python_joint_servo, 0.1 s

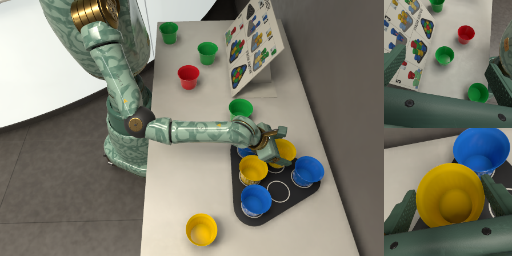R joints 21 47 -4 75 -138 53 -27, 575 -526 115, 76 2 -65, 2 -100 0, 87. L joints 71 63 -35 112 -88 103 -74, 389 213 444, 4 -76 -65, -99 5 -11, 110. Torso joints 426. Base. Camera 249 -931 899, 4 55 -83, 100 -9 -1
right.servo_j([0.364, 0.818, -0.069, 1.312, -2.416, 0.932, -0.473])
right.gripper.move(0.087)
left.servo_j([1.232, 1.105, -0.603, 1.947, -1.534, 1.806, -1.300])
left.gripper.move(0.110)
torso.move(0.426)
base.move(0.000, 0.000, 0.000)

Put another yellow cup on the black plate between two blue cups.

right.servo_j([0.362, 0.795, -0.061, 1.303, -2.444, 0.927, -0.467])
right.gripper.move(0.081)
left.servo_j([1.229, 1.106, -0.603, 1.948, -1.533, 1.804, -1.301])
